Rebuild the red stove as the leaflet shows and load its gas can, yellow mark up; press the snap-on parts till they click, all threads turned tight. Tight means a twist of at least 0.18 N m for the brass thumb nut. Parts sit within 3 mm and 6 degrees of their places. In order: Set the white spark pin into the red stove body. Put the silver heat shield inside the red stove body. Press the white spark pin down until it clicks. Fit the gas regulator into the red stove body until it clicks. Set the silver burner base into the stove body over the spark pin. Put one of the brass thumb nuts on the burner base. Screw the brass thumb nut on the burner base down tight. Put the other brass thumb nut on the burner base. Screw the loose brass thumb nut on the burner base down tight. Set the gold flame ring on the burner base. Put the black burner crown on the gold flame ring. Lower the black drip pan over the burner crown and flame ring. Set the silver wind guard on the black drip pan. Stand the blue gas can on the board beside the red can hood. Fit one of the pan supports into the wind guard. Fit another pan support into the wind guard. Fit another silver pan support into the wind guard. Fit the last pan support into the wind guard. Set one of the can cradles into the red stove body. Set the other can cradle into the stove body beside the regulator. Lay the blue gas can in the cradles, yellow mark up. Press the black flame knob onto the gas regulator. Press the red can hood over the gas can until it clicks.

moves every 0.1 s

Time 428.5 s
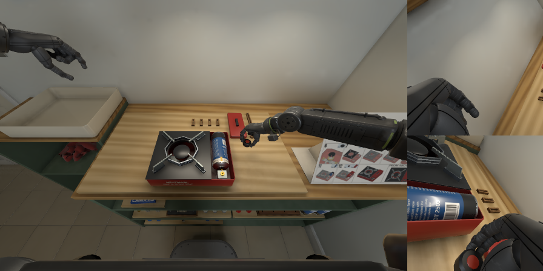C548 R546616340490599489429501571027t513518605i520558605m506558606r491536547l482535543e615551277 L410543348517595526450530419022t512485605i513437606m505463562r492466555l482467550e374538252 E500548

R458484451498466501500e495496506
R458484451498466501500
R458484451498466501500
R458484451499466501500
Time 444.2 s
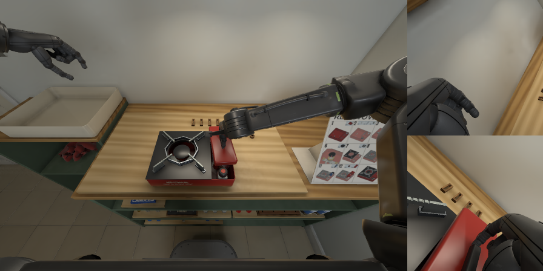C548 R519607338498600500499500600034t511507604i515569605m505538552r491536547l482535543e587531298 L410542348517595526450531419022t512485605i513437606m505463562r492466555l482467550e374538252 E500548

hold
Rt505532494i501469492
hold
hold
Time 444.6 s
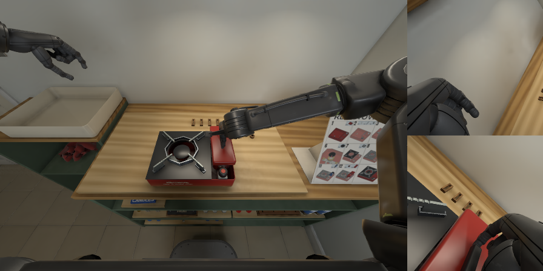C548 R519607338498600500499500600034t513507604i512569605m505538552r491536547l482535543e587531298 L410542348517595526450530419022t512485605i513437606m505463562r492466555l482467550e374538252 E500548

hold
R501499499502500496500
R501500499502500492500
R501502499502500492500
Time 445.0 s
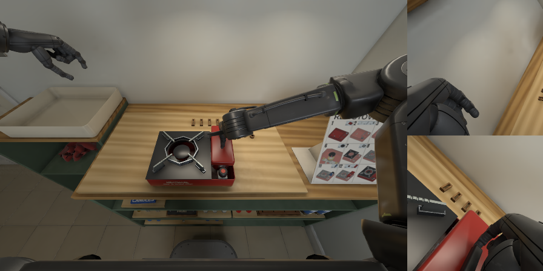C548 R519607338502600501499499600034t515507605i511569605m505538552r491536547l482535543e585530299 L410542348516595526450530419022t512485605i513437606m505463562r492466555l482467550e374538252 E500548

R501505499
R501508498
R501509498t500532493
R501509499
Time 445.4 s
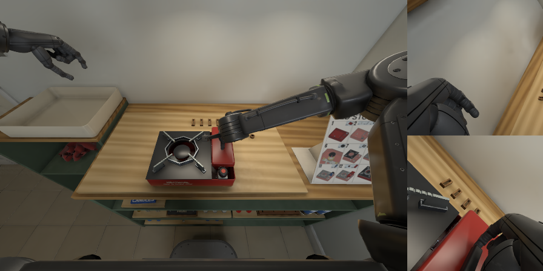C548 R519610338506600502499498600034t515507605i511569605m505538552r491536547l482535543e583531300 L410542348517595526450530419022t512485605i513437606m505463562r492466555l482467550e375538252 E500548

R501508499
R501506499
hold
hold
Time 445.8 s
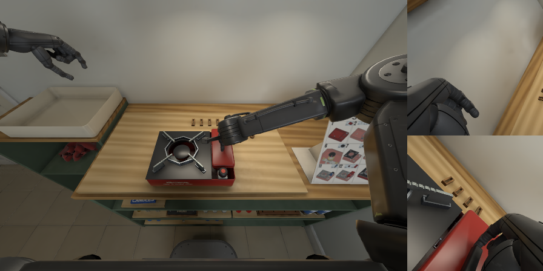C548 R519612338506600502499498600034t514507604i511569605m505538552r491536547l482535543e583533301 L410542348517595526450530419022t512485605i513437606m505463562r492466555l482467550e374538252 E500548

hold
Rt500531494
hold
hold
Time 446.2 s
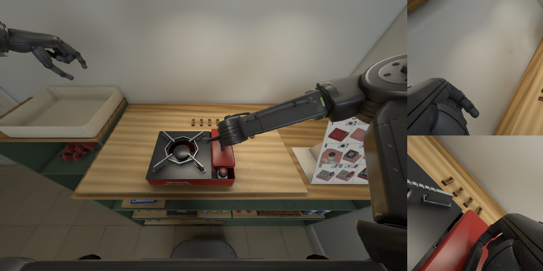C548 R519613338506600502499498600034t513507604i511569605m505538552r491536547l482535543e583533301 L410542348517595526450530419022t512485605i513437606m505463562r492466555l482467550e374538252 E500548

R501498499
R501494499
R501489499e500491497
R501486499
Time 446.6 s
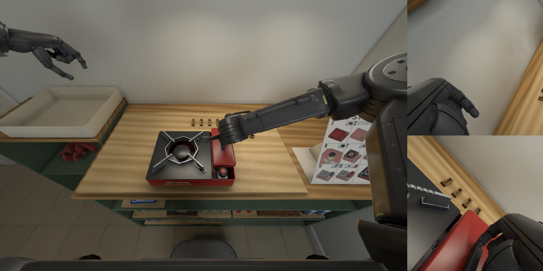C548 R519610338506600502499498600034t512507604i511569605m505538552r491536547l482535543e583532300 L410542348517595526450530419022t512485605i513437606m505463562r492466555l482467550e374537252 E500548

R501486499
R501490499
R501494499
hold
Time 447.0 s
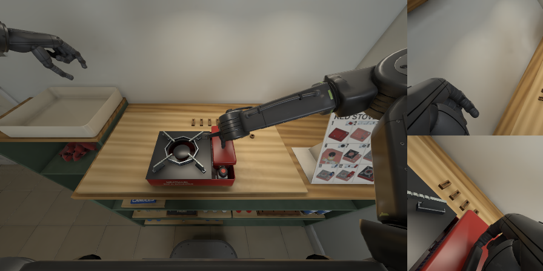C548 R519608338506600502499498600034t512507604i511569605m505538552r491536547l482535543e583529299 L410542348517595526450531419022t512485605i513437606m505463562r492466555l482467550e374537252 E500548

hold
hold
R500499499499500503500
R500500499498501506500
R500503499498501506500
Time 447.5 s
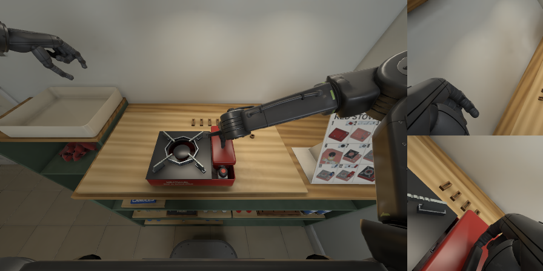C548 R519608338502600500500500600034t512507604i511569605m505538552r491536547l482535543e585530299 L410542348517595526450531419022t512485605i513437606m505463562r492466555l482467550e375537252 E500548

R501507499t500531494
R501507499
hold
hold
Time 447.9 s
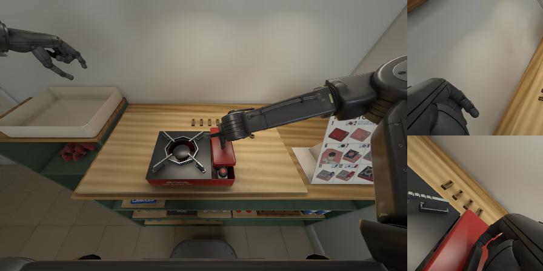C548 R518610338500600500500500600034t510507604i512569605m505538552r491536547l482535543e585532299 L410542348517595526450530419022t512485605i513437606m505463562r492466555l482467550e374537252 E500548

hold
hold
R501503499
R501507499
R501507499
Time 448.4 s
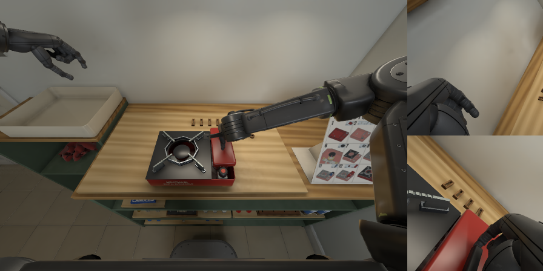C548 R518611338500600500500500600034t510507604i512569605m505538552r491536547l482535543e585533300 L410542348517595526450531419022t512485605i513437606m505463562r492466555l482467550e374537252 E500548

Rt503531494
hold
hold
R501501498500501500500t504536492i505465490
R501503499500503500500t505539490i506462488
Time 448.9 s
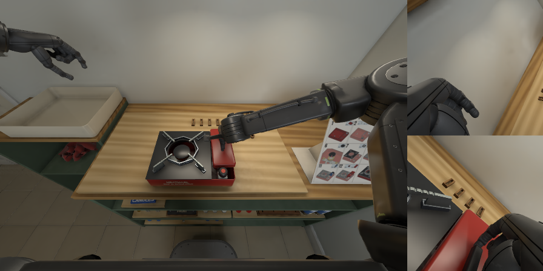C548 R518612338500600500501500600034t510507604i512569605m505538552r491536547l482535543e585533300 L410542348517595526450530419022t512485605i513437606m505463562r492466555l482467550e374537252 E500548

R501506499t505540489i506461487
R501508499
R501511499
R501514499e495506504
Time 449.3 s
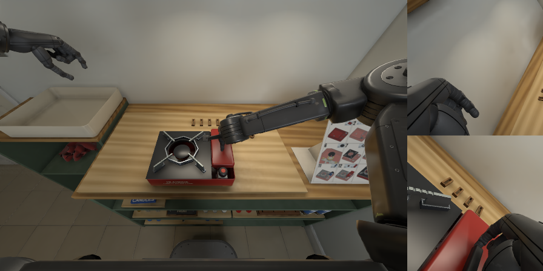C548 R518613339500600500503500600034t511507604i511569605m505538552r491536547l482535543e585534301 L410542348517595526450531419022t512485605i513437606m505463562r492466555l482467550e375538253 E500548

hold
hold
hold
hold
R502509499
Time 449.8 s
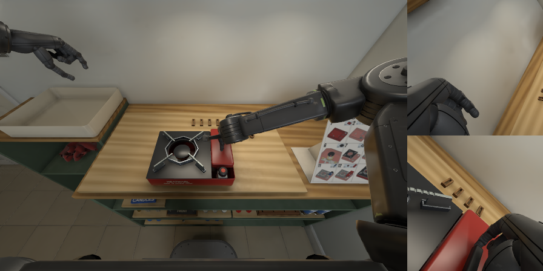C548 R518613339500600500503500600034t511507604i511569605m505538552r491536547l482535543e584534302 L410543348517595526450531419022t512485605i513437606m505463562r492466555l482467550e375538254 E500548

R502504499
R502499499
R502495499
hold
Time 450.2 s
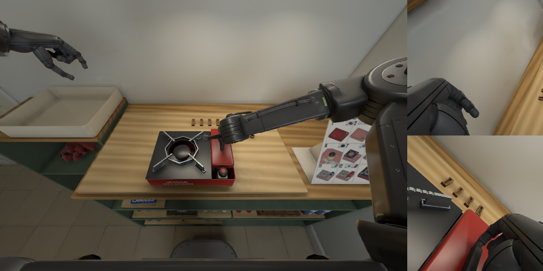C548 R518612338500600500503500600034t512507604i512569605m505538552r491536547l482535543e584533300 L410543348517595525450530419022t512485605i513437606m505463562r492466555l482467550e375537253 E500548

R501495498
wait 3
Rt501521498i502479497
Rt500499500i500499500
Ri500501500
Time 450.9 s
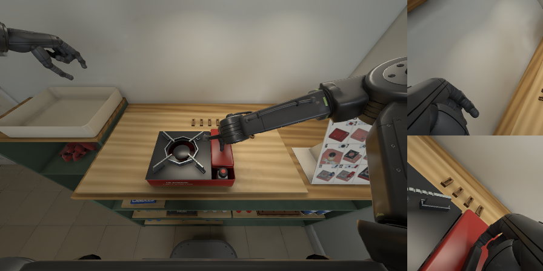C548 R518612338500600500503500600035t512506605i512570605m505538552r491536547l482535543e584533300 L410542347517595526450530419022t512485605i513437606m505463562r492466555l482467550e374538252 E500548

Rt500499500i500501500
Rt500499500i500501500
Rt500498500i500502500
Rt500493499i500507500m500499504r500499503l500499503
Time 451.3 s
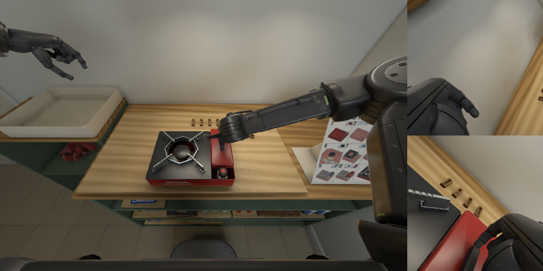C548 R518611338500600500503500600038t512504605i512573605m505538552r491536547l482535543e584533300 L410542348517595526450531419022t512485605i513437606m505463562r492466555l482467550e374538252 E500548

Rt501492500i501511500m500498506
Rt501495500i501507500m500499507r500498506l501498505
Ri501501500m500500505r500499503l500500503
Rt500501500m500501504
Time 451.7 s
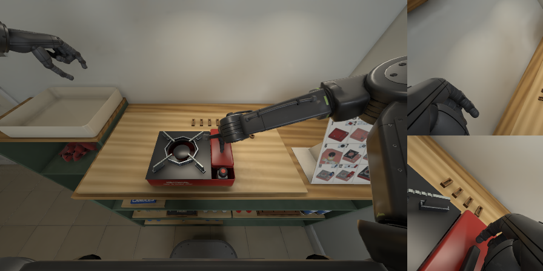C548 R518611338500600500503500600049t513497604i512582605m505536559r491534551l482534546e584533300 L410543348517595526450530419022t512485605i513437606m505463562r492466555l482467550e374538252 E500548

Rm500500503r500500502l500500501
Rt500501500r500500503l500500501
Rr500500502
Rr500500502l500500501
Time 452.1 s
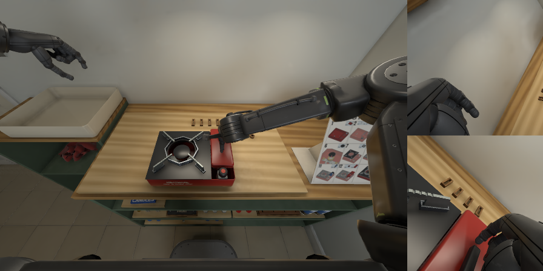C548 R518612338500600500503500600047t513499604i513579605m505536562r491534555l481534549e584533300 L410543348517595526450530419022t512485605i513437606m505463562r492466555l482467550e374538252 E500548

hold
R501498499
R501492499l501500501
R501484499
R502477499
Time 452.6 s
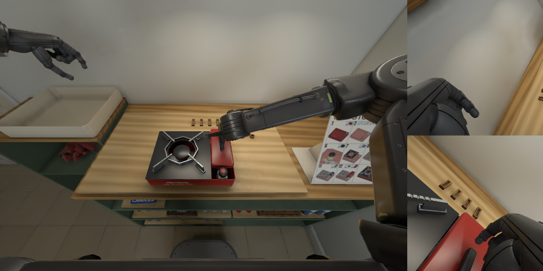C548 R518608338500600500503500600047t513499604i513579605m505536562r491534555l482534550e585532299 L410543348517595526450530419022t512485605i513437606m505463562r492466555l482467550e374538252 E500548

R502472499l500499500e503483492
R501464499e504478489
R501456499l500499500e504475487
R501449499e505475485
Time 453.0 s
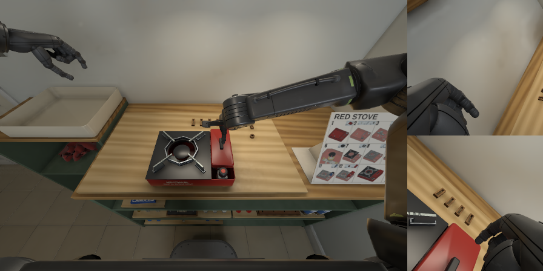C548 R518596338500600500503500600047t513499604i513579605m505536562r491534555l482533550e586525296 L410542348517595526450531419022t512485605i513437606m505463562r492466555l482467550e374538252 E500548

R501447499e505476484
R501453499e504480486
R501462499e502485489
R501477499e501491494
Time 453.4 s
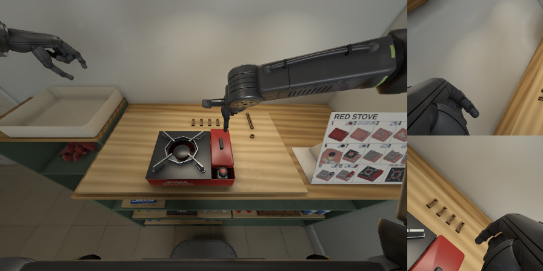C548 R518580338500600500503500600047t513499604i513579605m505536562r491534555l482533550e588517291 L410542348517595526450531419022t512485605i513437606m505463562r492466555l482467550e374537252 E500548

hold
R501497499
hold
hold
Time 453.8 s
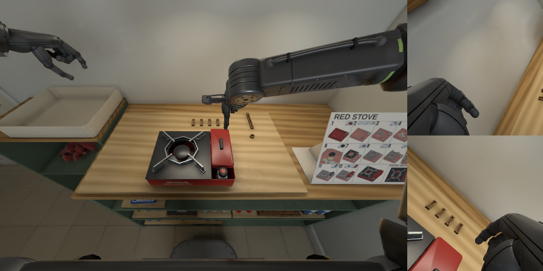C548 R518579338500600500503500600047t513499604i513579605m505536562r491534555l482533550e588516290 L410543348517595526450530419022t512485605i513437606m505463562r492466555l482467550e374537252 E500548

hold
hold
hold
hold
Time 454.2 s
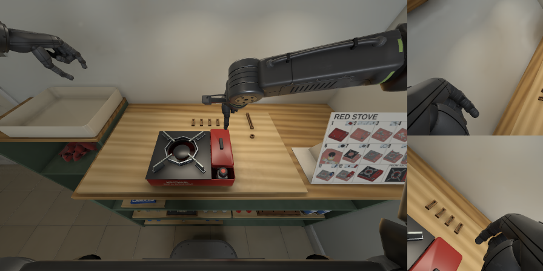C548 R518579338500600500503500600047t513499604i513579605m505536562r491534555l482533550e588516290 L410542348517595526450531419022t512485605i513437606m505463562r492466555l482467550e374538252 E500548

hold
hold
hold
hold
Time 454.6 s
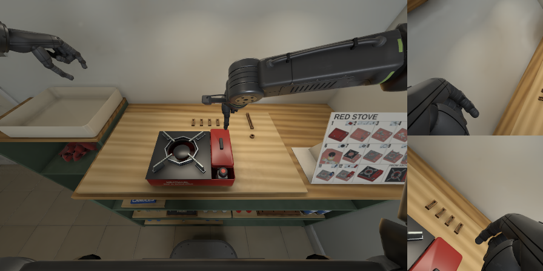C548 R518579338500600500503500600047t513499604i513579605m505536562r491534555l482533550e588516290 L410542348517595526450531419022t512485605i513437606m505463562r492466555l482467550e374538252 E500548

done
